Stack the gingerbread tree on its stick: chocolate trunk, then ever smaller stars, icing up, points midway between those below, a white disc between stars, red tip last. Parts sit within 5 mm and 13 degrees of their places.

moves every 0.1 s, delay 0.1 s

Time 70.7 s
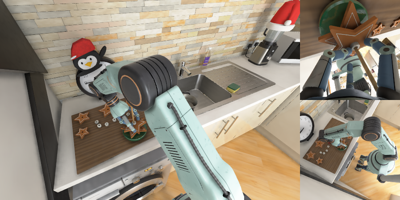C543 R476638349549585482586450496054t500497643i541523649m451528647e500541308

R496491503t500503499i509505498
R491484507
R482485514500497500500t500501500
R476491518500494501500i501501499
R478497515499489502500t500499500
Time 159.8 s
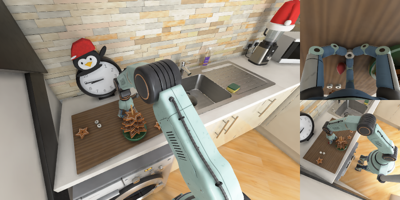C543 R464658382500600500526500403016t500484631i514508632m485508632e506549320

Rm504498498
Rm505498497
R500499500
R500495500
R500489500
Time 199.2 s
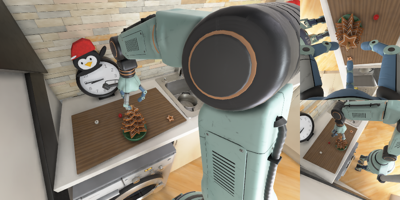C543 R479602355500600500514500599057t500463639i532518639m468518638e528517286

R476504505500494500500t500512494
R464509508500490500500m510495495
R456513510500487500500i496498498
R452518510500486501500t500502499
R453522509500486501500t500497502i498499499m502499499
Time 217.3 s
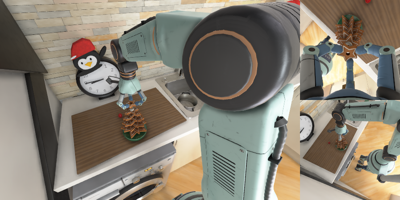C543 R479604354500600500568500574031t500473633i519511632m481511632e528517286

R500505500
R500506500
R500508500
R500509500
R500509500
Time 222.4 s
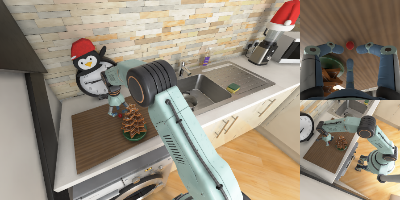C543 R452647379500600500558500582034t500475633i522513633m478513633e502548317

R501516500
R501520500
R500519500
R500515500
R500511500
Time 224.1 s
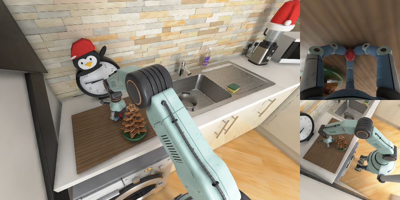C543 R452657379500600500558500582020t500482633i516509633m485509634e500552319

Rt500503497i494498496m506497495
Ri495498496m505497496
hold
Rt500502499i496498498m505498498
hold
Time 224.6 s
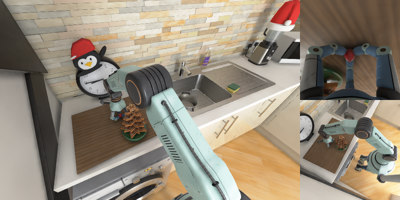C543 R452657379500600500558500582019t500481632i515508632m485508632e500552319

hold
hold
hold
R500497500
R500493500
R501483499
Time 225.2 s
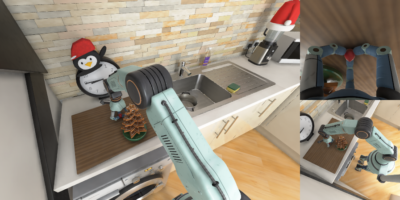C543 R452656379500600500558500582019t500481632i515508632m485508633e501552319

R503472498
R506462494500501500500
R510454490
R513450487500502500500
R514451486
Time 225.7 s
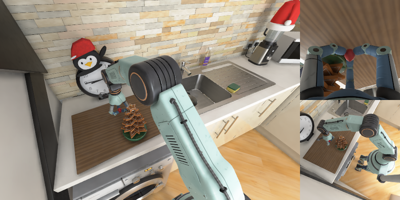C543 R455640376500600500559500581019t500481632i515508632m485508633e505543313

R513452487499502499500
R513452487499502499500
R515453484500502500500
R520457480500502500500
R525464476499502500500
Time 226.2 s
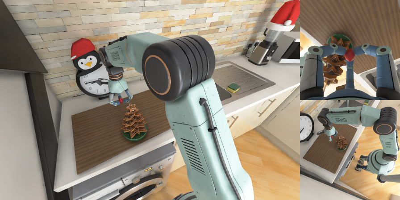C543 R463613369500600501562500579019t500481632i515508632m486508633e515529301

R529472471499502499500
R528482471499502499500m504497497
R523490476
R515496485
R506499494
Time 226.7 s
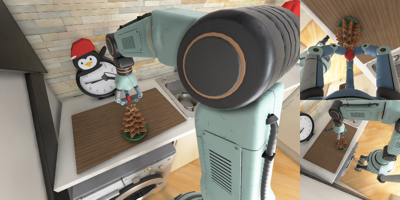C543 R478600354500600500564500577019t500481632i515508632m485508632e528517285

hold
hold
hold
R500507500
R499513500
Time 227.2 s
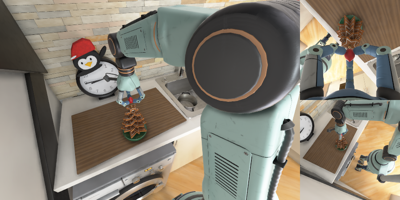C543 R478599353500600500564500577019t500481632i515508632m485508632e528517284

R499512501
R500507501
R501506500
R500506500
R500506500
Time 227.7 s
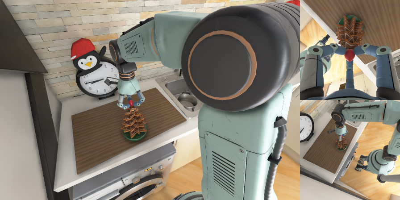C543 R478605353500600500564500577019t500481632i515508632m485508632e527518286

R500507500
hold
hold
R500500500
hold
Rt500502499m503498498
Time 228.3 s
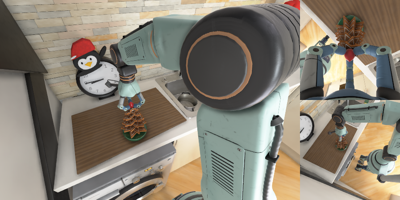C543 R478607353500600500564500577019t500481632i515508632m485508632e527518286

Rt500501500i499500500m501499500
Rt500499500i501501500m499501500
Rt500497500i503502500m497502500
Rt500494500i505503499m496503499
Rt500486502i515509504m484510503
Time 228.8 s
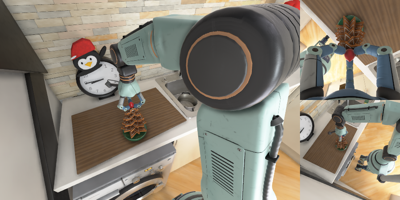C543 R478607353500600500564500577025t500478632i518510632m483509632e527518286

Rt500483510i523514515m476514514
Rt500473514i523514513m476514513
Ri517510509
Rm492505503
Rt500495502
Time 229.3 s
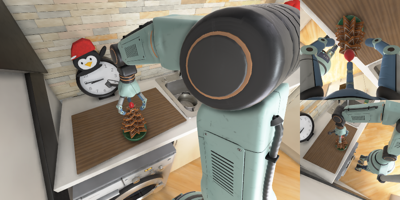C543 R478607353500600500564500577083t500450646i543525646m457524646e527518286

Rt500499500
hold
hold
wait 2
R500498500
R500490500
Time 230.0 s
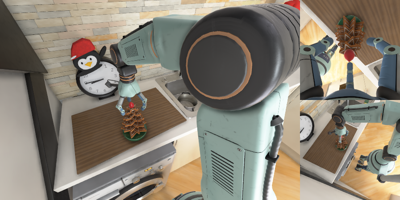C543 R478607353500600500564500577088t500448647i545526646m455526647e527518286

R502480500
R511473501
R523471502
R533475503
R539481504500501500500
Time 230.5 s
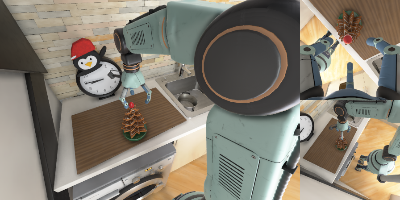C543 R487594354500600500564500577088t500448647i545526646m455526647e532515281

R542484505
R540485505
R534487503
R524491502
R513495501
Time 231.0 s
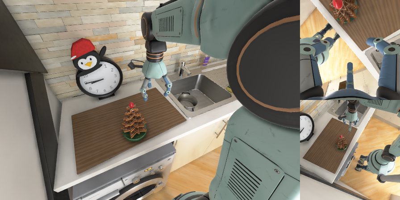C543 R507586357500600500565500576088t500448647i545526646m455526647e538513276

hold
hold
hold
hold
hold
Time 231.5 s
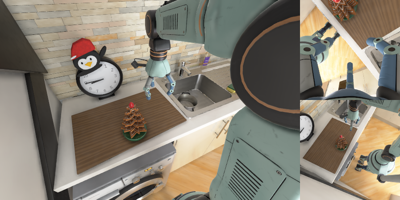C543 R508586357500600500565500576088t500448647i545526646m455526647e538513275

hold
hold
hold
hold
hold
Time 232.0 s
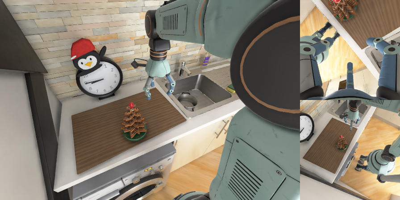C543 R508586357500600500565500576088t500448647i545526646m455526647e538513275

done
